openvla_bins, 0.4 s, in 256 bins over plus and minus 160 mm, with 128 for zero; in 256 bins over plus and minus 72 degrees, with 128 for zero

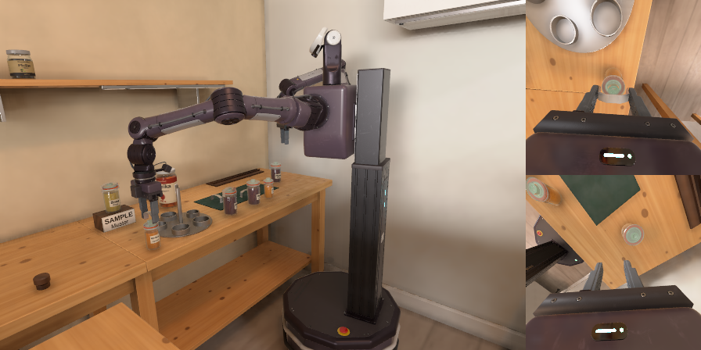R 116 -178 1712, 4 97 26, -32 -23 92, 38. L -369 136 1056, 4 97 25, 75 14 -64, 54. Base. Camera 494, -3 -97 -25

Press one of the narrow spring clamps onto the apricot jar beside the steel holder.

128 128 128 128 128 128 88 129 147 133 128 128 128 103 128 128 128
